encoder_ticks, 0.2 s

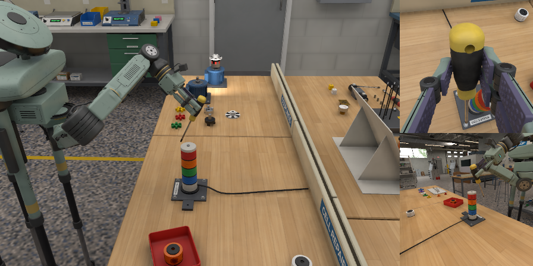R joints 57 116 -58 114 -103 102 70, 738 -4 320, 71 -29 -64, -27 -95 14, 32. Torso joints 573. Base. Camera 838 -1132 848, -7 87 -49, 100 7 -2
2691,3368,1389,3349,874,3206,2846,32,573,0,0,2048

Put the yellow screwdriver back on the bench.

2630,3364,1340,3292,931,3218,2816,24,573,0,0,2048
